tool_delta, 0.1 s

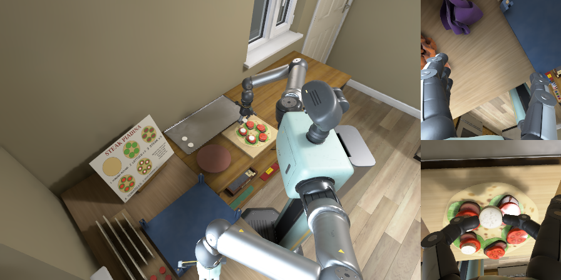R 245 1140 1127, 5 100 5, 69 -7 72, 33, tips 0 -26 129, 23 95 135, 0 25 130, -23 95 136. L 3 921 175, 0 100 0, -3 0 100, 126, tips 0 76 145, 23 -74 147, 0 -74 147, -23 -74 147. Base. Camera 1216, 1 77 64, 100 -1 0

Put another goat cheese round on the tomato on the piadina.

R479528516499500505498t500501500i500503497m500499500r500500499 L500500500500500500500 B500500500
